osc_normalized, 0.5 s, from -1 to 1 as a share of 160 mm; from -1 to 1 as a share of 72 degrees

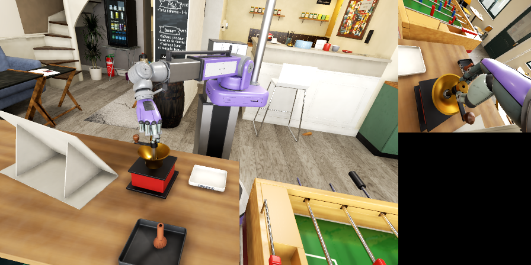R 555 -445 211, 0 0 -100, 95 31 0, 24, tips 15 27 122, 24 66 123, 6 67 123, -9 32 78, -18 32 70. Base. Camera 1230 -431 612, -85 19 -48, 16 98 10

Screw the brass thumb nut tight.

[-0.004, 0.004, -0.004, 0.000, 0.002, -0.747, 0.86, 0.010, 0.082, -0.028, -0.008, -0.052, -0.013, -0.003, -0.060, -0.020, 0.002, -0.010, -0.039, 0.016, -0.010, -0.048, 0.000, 0.000, 0.000]
